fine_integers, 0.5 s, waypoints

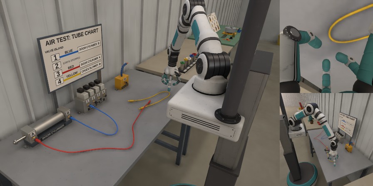R 420 -445 68, 0 0 -100, 100 4 0, 40, tips 0 -28 133, 113 -36 129, 17 22 133, -17 22 133, -108 -35 133. Base. Camera -104 882 771, 44 -75 -49, -85 -52 3
42011,-44521,6777,-21696,-22680,16,3968,0,-2782,13281,11326,-3636,12879,1651,2243,13251,-1652,2242,13260,-10833,-3501,13335,0,0,0

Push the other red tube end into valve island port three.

41985,-44246,83,-21508,-22847,31,3936,0,-2776,13285,11420,-3682,12781,1625,2272,13216,-1627,2271,13225,-11117,-3589,13059,-1,3,-1
